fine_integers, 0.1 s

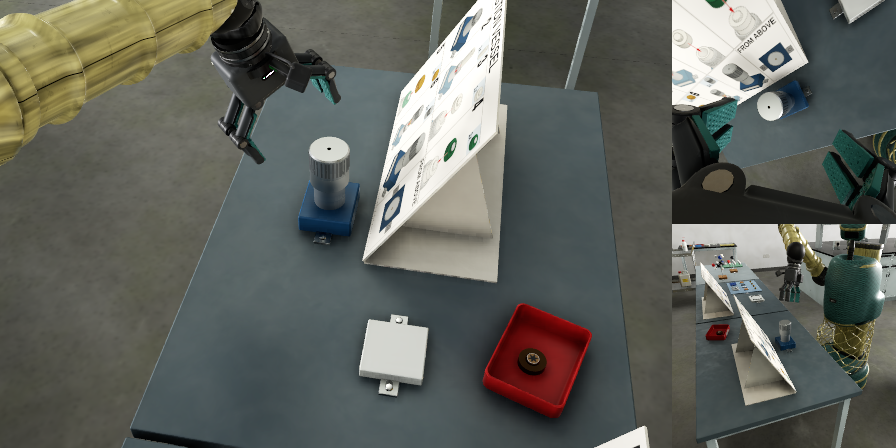R 795 159 210, 33 18 -93, -87 -34 -37, 112. Base. Camera 692 -586 794, 15 68 -72, 98 -22 0
79450,15855,21003,-23104,15670,-2541,11200,0,0,0

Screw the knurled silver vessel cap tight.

done
